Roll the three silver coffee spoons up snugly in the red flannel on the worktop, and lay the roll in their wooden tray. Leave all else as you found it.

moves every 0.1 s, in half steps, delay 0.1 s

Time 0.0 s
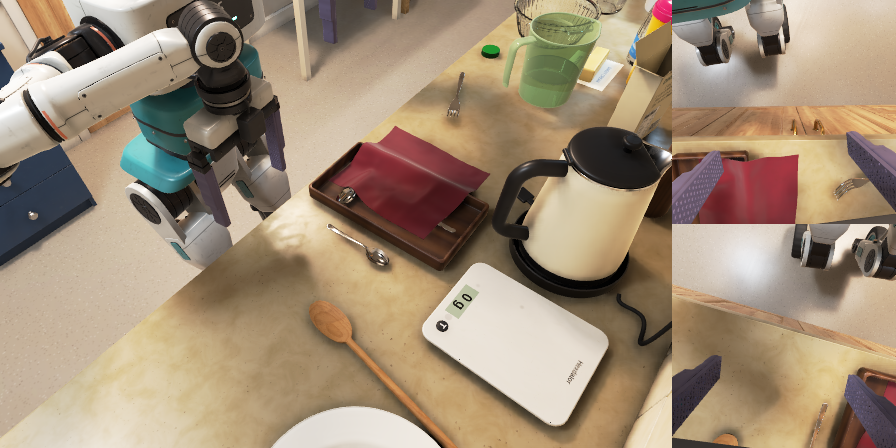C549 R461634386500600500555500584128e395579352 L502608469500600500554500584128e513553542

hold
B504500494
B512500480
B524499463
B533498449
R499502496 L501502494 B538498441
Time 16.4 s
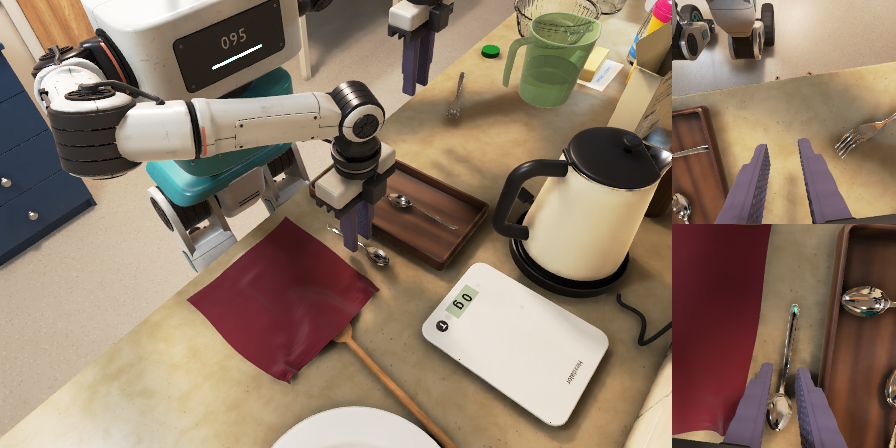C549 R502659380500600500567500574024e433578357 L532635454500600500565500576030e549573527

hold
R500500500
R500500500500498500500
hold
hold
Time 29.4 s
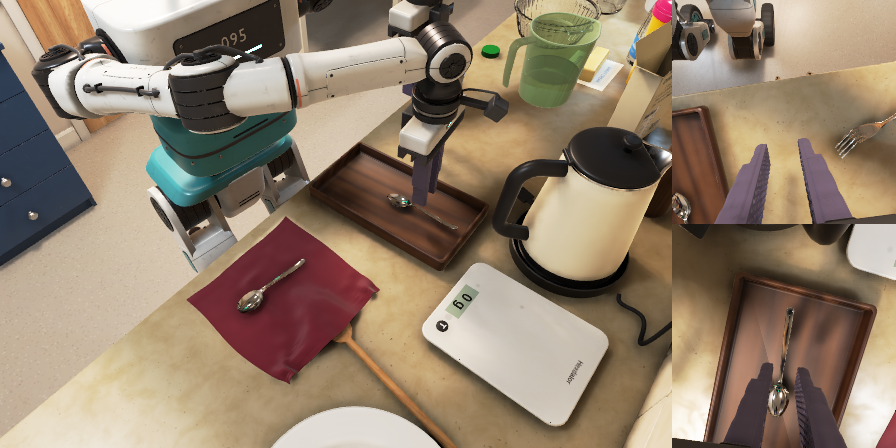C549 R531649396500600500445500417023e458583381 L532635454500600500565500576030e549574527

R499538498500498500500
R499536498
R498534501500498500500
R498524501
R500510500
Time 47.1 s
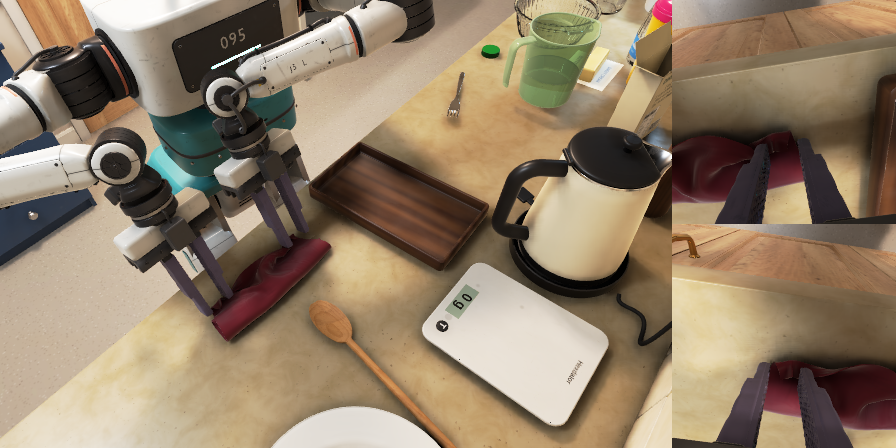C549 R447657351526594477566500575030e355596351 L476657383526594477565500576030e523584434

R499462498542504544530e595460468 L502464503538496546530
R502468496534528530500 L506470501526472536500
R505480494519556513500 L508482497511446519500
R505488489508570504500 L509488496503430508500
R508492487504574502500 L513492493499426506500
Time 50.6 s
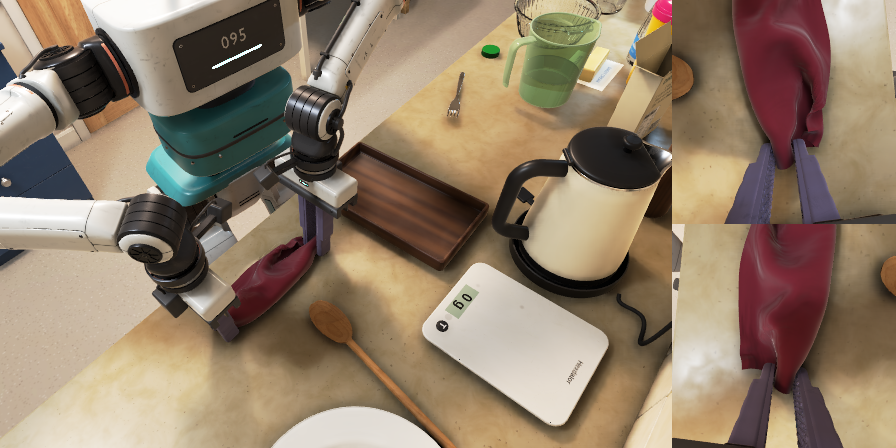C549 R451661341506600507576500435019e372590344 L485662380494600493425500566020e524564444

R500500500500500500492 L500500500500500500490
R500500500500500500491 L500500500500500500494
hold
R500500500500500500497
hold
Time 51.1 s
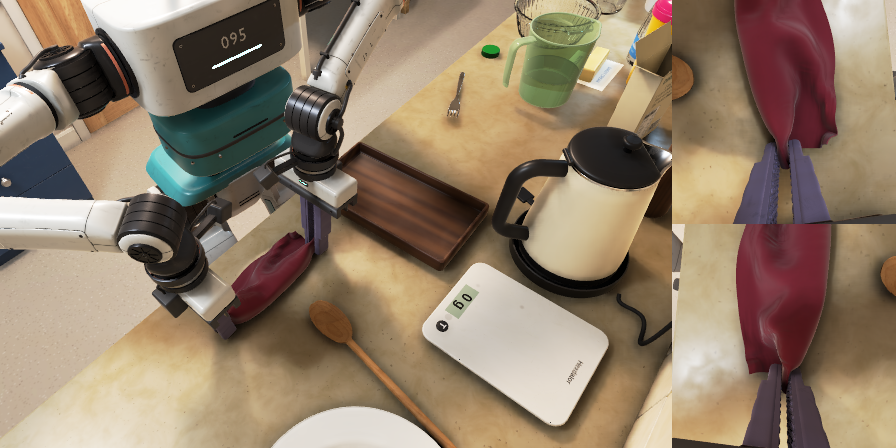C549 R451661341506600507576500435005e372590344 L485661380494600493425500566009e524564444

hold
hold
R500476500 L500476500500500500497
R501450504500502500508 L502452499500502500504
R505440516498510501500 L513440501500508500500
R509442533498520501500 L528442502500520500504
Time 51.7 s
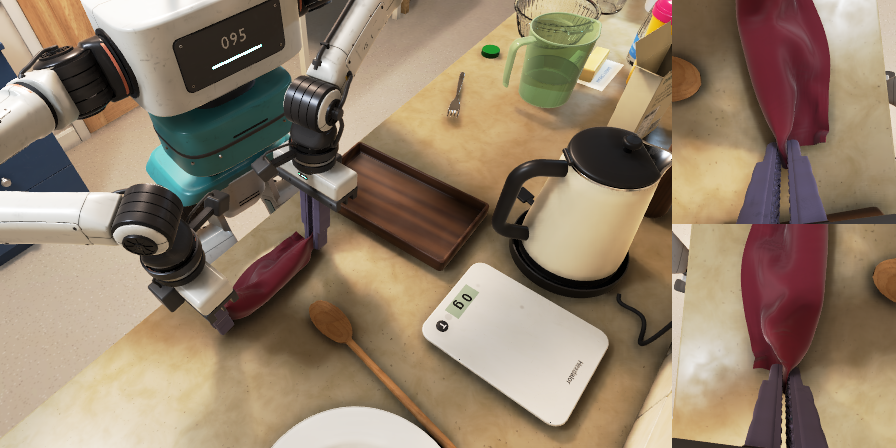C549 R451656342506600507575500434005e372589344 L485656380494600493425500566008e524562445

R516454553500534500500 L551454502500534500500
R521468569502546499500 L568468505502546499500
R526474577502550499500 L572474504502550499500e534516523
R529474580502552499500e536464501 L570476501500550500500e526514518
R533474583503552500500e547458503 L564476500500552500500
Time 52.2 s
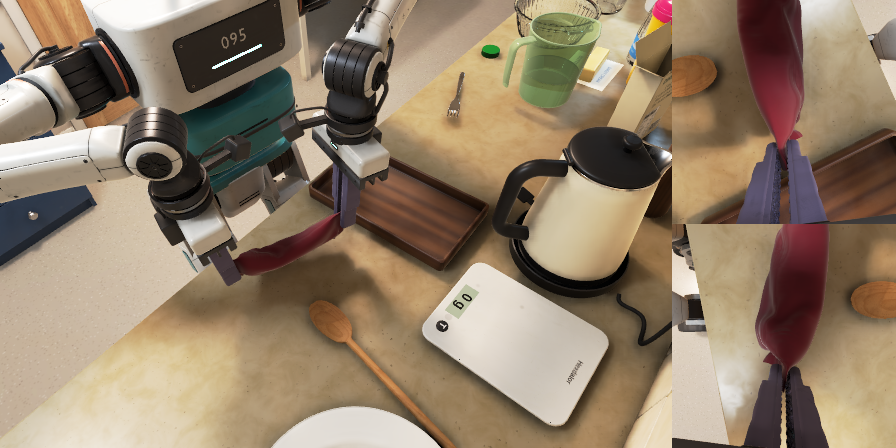C549 R456644359508600503544499410005e378580345 L501644381492600496455500590008e534564453

R537478585503552500500e555458504 L563478499500552500500
R542486585502552499500e567460508 L558488498499552498500
R547496585500552500500e578458512 L552498497499552498500
R549504585502552499500e587458521 L548504495499552498500
R552508586502552499500e592460527 L546508496500552500500
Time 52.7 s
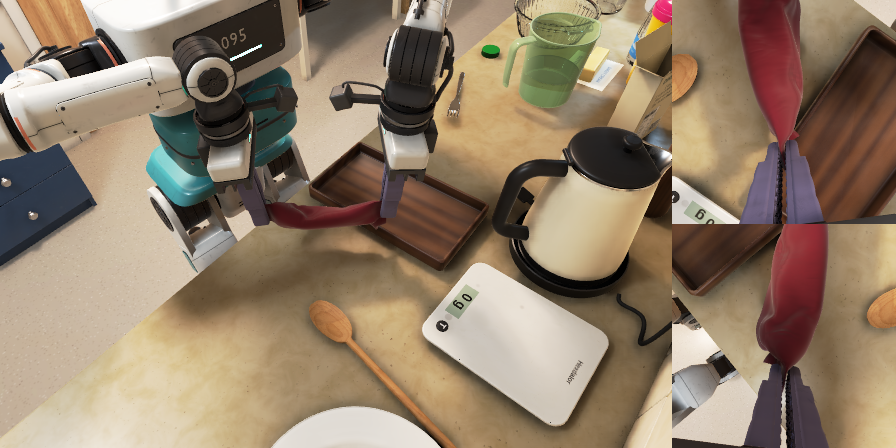C549 R466640380508600499501499400005e394571347 L516640381491600500499500600005e538568454

R558508584502552499500e599462537 L540510498500552500500
R564510582502552499500e601466548 L533510498499550498500
R565516579502548499500 L531514502500548497500
R562522571500542497500 L530518508500542497500
R557532558500526497500 L537534520500526500500
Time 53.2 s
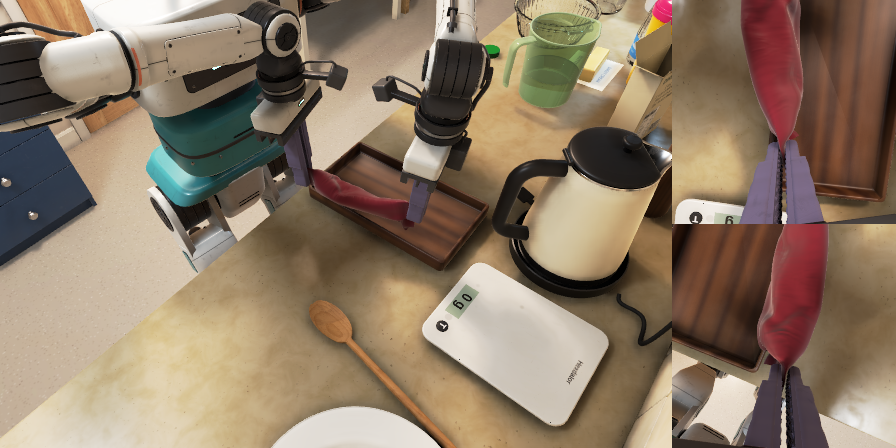C549 R482643404507600496455499411005e422561359 L527643380492600504545500589005e539574452

R550544545 L544546530
R545550539502502499500 L545554534
R540548535 L539550533e527516530
R531540529 L530542530e520508528
R521530522500500497531 L519530523500500500531e515508521
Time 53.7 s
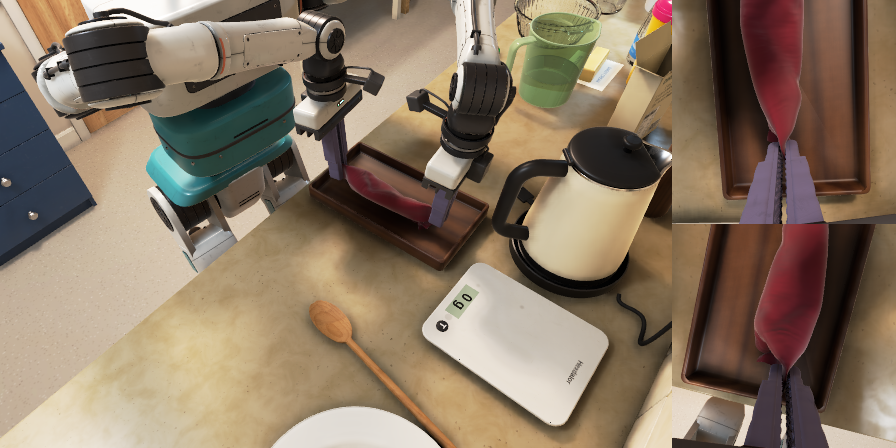C549 R496655417507600495444499417005e440565370 L538655388492600505555500583005e546580459

R508518511 L509516513
R502506503
R500500500 L500500500
hold
hold
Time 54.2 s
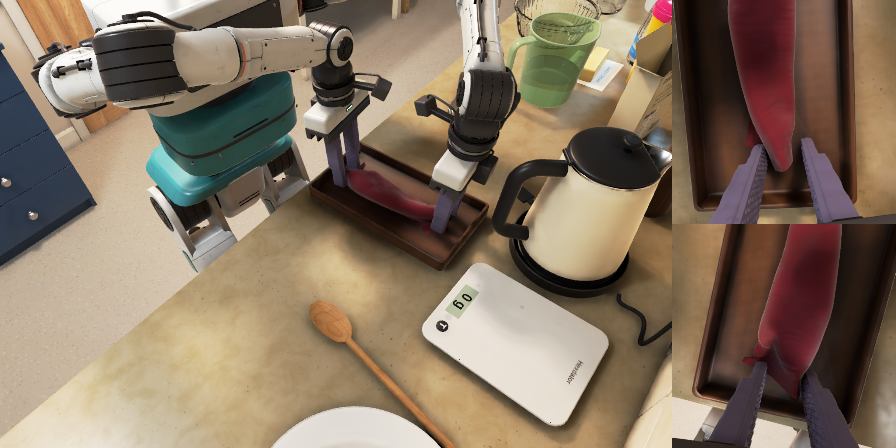C549 R499659420508600495444500417036e444567372 L541659391492600505555500583036e549581462

hold
hold
hold
hold
hold
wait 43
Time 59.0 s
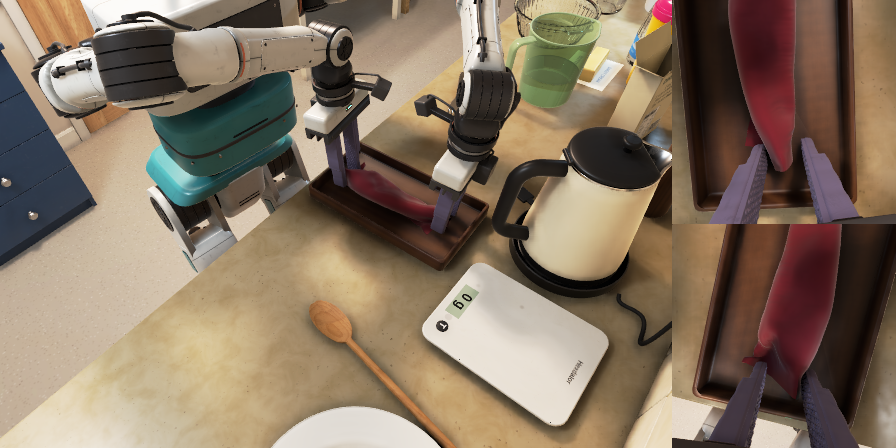C549 R499659420508600495444500417036e444567372 L540659391492600505555500583036e548581462

R502498499
hold
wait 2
R500480500 L500480500
R500456500 L501456502
R496432498 L502432503
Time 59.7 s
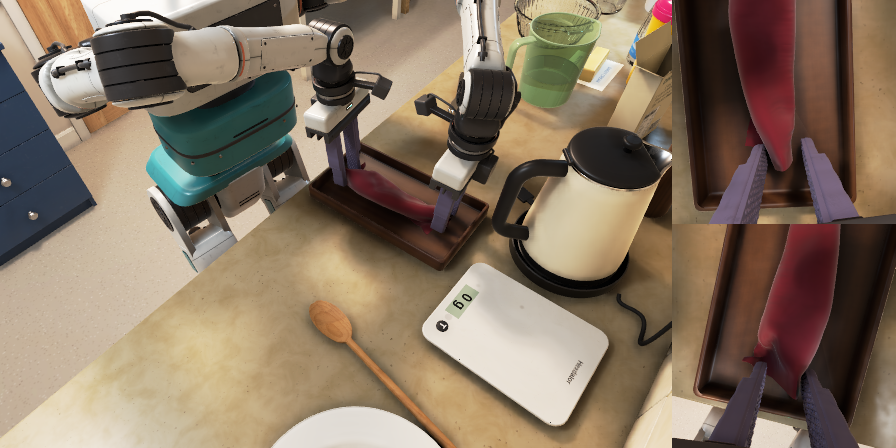C549 R499657420508600495444500417036e444566372 L540658391492600505555500583036e548581462

R488420494 L507420510499502498500
R465428483 L523426528498508497500
R446442473 L536440550498514497500e513470555
R433454465 L546454563498518497500e518478566
R425462461 L551462567496520495500e519486570
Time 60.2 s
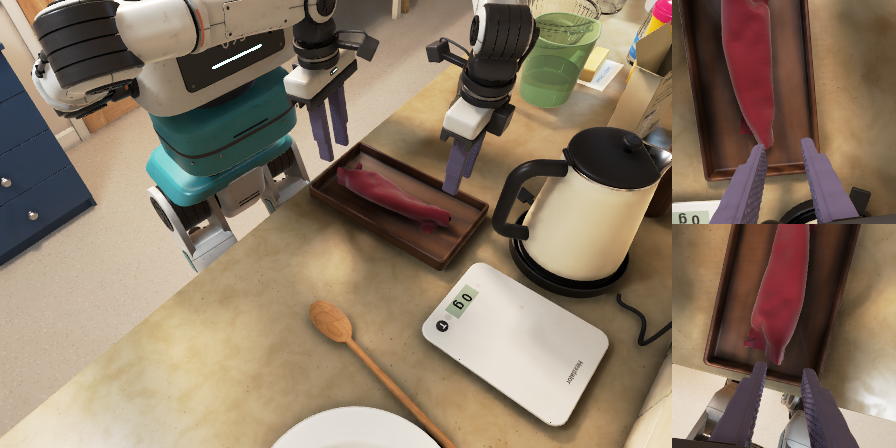C549 R492638416508600495444501417036e433558368 L545639397495600503560501580036e549573470

R425466461 L553466566496520495500e517492571
R427468461500500503500 L550468565496518495500e514496567
R439472467 L542474554498516497500
R455480476 L531480542500512497500
R475490486 L516488523500506497500
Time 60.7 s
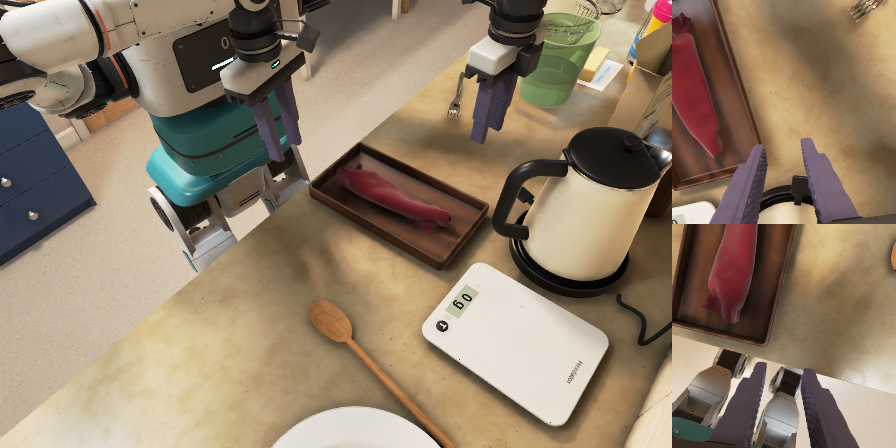C549 R472629406508600495444501417036e411556359 L558629415499600500573501568036e554571489

hold
hold
hold
hold
hold
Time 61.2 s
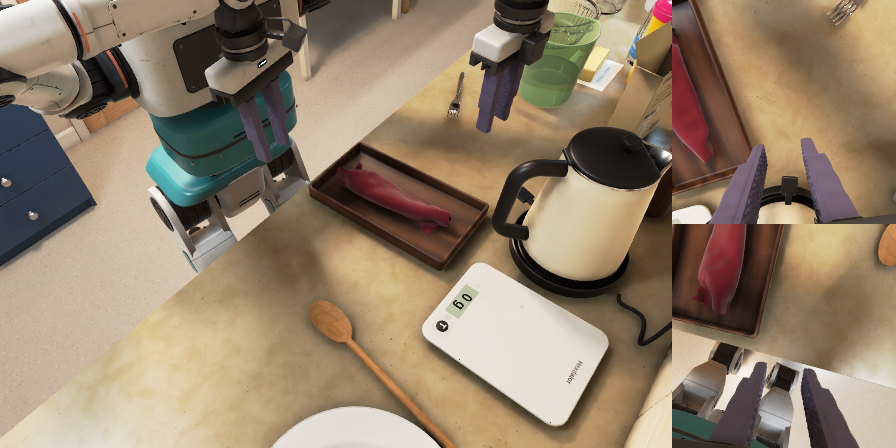C549 R469627404507600495444500417036e408556358 L561628418500600500575500566036e554571492

hold
hold
hold
hold
hold
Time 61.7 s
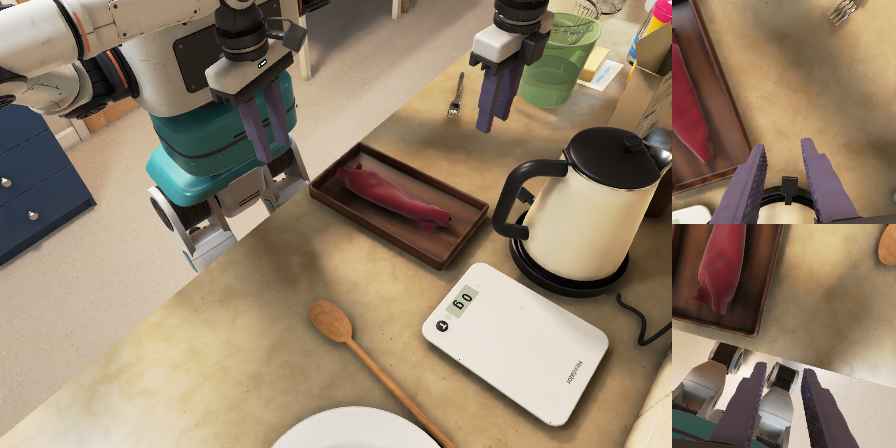C549 R469627404507600495444500417036e408556358 L560628418500600500575500566036e554571492

hold
hold
hold
hold
hold
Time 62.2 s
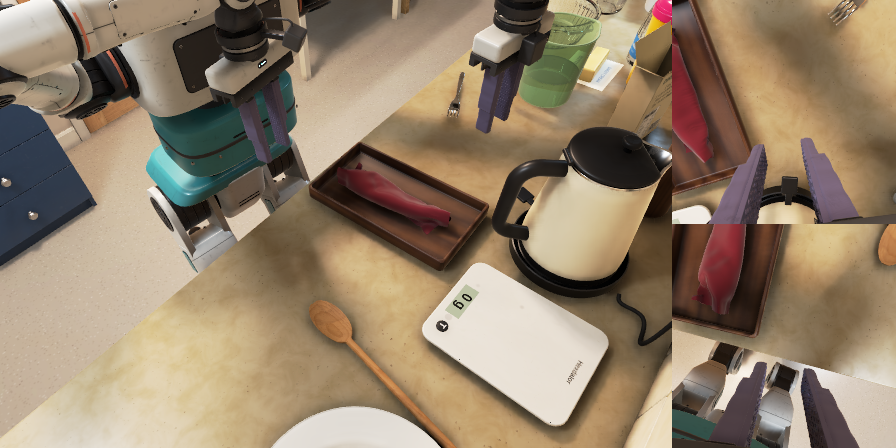C549 R469627404507600495444500417036e408556358 L560628418500600500575500566036e554571492

done
